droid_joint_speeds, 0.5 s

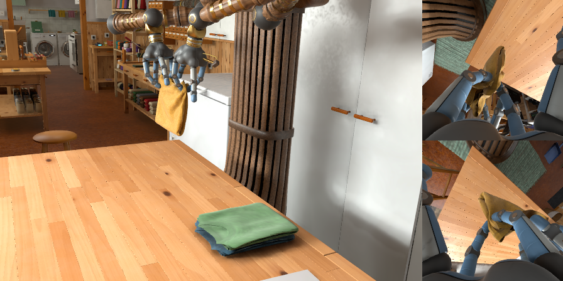R joints 33 81 -89 129 84 -82 21, 469 33 1147, -3 24 -97, 27 94 22, 195, tips 0 -142 158, 12 -1 176, 0 120 173, -12 1 175. L joints 69 105 -101 143 93 -55 -35, 446 194 1157, 4 -28 -96, 29 92 -25, 195, tips 0 151 152, 13 -1 178, 0 -121 173, -10 1 176. Torso joints 473. Base. Camera 1272 1669 1440, -52 -80 -28, -84 54 3

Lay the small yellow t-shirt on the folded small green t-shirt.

[0.00, 0.00, 0.00, 0.00, 0.00, 0.00, 0.00, 0.00, 0.000, 0.000, 0.000, 0.000, 0.000, 0.000, 0.000, 0.000, 0.000, 0.000, 0.000, 0.000, 0.00, 0.00, 0.00, 0.00, 0.00, 0.00, 0.00, 0.00, 0.000, 0.000, 0.000, 0.000, 0.000, 0.000, 0.000, 0.000, 0.000, 0.000, 0.000, 0.000, 0.000, 0.000, 0.016, 0.000]
